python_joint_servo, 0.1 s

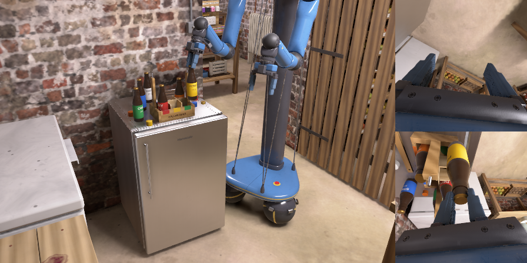R joints 0 13 122 -1 -111 7, 539 -219 1138, 40 -1 -92, 13 99 4, 27. L joints 0 16 109 0 -109 0, 559 216 1093, 27 0 -96, 0 100 0, 94. Torso joints 831. Base. Camera 1939 913 1626, -71 -55 -44, -61 79 -1
right.servo_j([0.002, 0.220, 2.121, -0.010, -1.932, 0.127])
right.gripper.move(0.027)
left.servo_j([-0.001, 0.280, 1.905, -0.002, -1.907, -0.004])
left.gripper.move(0.094)
torso.move(0.831)
base.move(0.000, 0.000, 0.000)

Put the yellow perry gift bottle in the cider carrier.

right.servo_j([0.038, 0.343, 1.995, -0.057, -1.926, 0.178])
right.gripper.move(0.000)
left.servo_j([0.000, 0.278, 1.908, -0.002, -1.909, -0.004])
